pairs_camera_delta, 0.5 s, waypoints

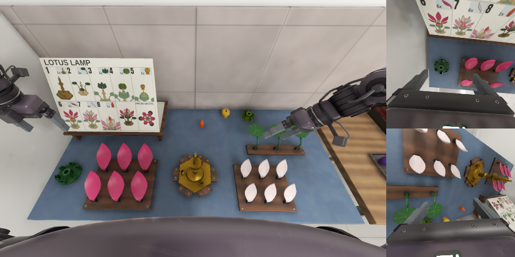R 294 25 540, -54 46 71, -82 -7 -57, 110. L -473 -3 491, 0 58 81, 100 0 0, 110. Base. Head 0 54. Camera 629, 0 -58 -81

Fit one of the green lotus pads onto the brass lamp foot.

R: position x=-46 y=-11 z=+14 rotation rx=+3.2 ry=-2.4 rz=-20.1 | L: position x=+0 y=+0 z=+0 | base forward=+0 left=+0 turn_left=+0.0 | head pan=+0.1 tilt=+0.0
